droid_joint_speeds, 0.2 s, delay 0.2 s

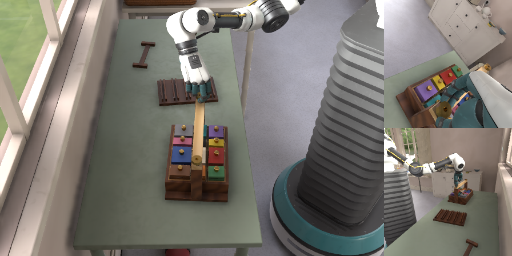R joints 40 31 66 60 -98 -69, 537 -380 181, 0 0 -100, 42 91 0, 23, tips 15 26 125, 24 64 126, 6 63 126, -10 40 66, -22 39 59. Torso joints 427. Base. Camera 1321 267 1030, -54 -47 -70, -66 75 0

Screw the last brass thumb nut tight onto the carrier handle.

[-0.61, -0.03, 0.88, -0.86, 0.69, 1.99, 0.93, 0.002, 0.011, -0.004, -0.001, -0.006, 0.000, 0.000, 0.000, 0.000, 0.000, 0.000, -0.007, 0.001, 0.005, -0.007, 0.000, 0.000, 0.000, 0.00]
